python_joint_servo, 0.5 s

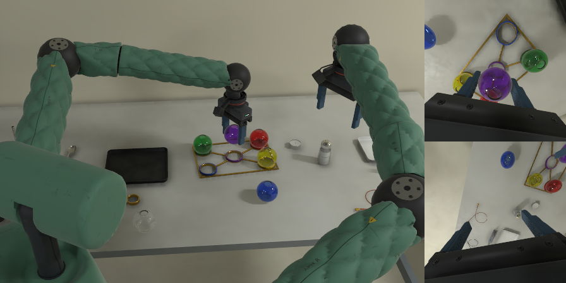R joints 107 8 -92 63 -75 98 -125, 909 105 292, 0 0 -100, 0 100 0, 110. L joints 117 56 -120 99 103 -80 38, 799 399 102, 0 0 -100, -1 100 0, 64. Torso joints 516. Camera -62 -555 1030, 51 62 -60, 78 -63 0
right.servo_j([1.876, 0.145, -1.600, 1.096, -1.315, 1.714, -2.175])
right.gripper.move(0.110)
left.servo_j([2.034, 0.969, -2.101, 1.721, 1.801, -1.394, 0.672])
left.gripper.move(0.064)
torso.move(0.516)

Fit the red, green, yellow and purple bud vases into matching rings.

left.servo_j([2.017, 0.965, -2.101, 1.696, 1.790, -1.383, 0.654])
left.gripper.move(0.053)
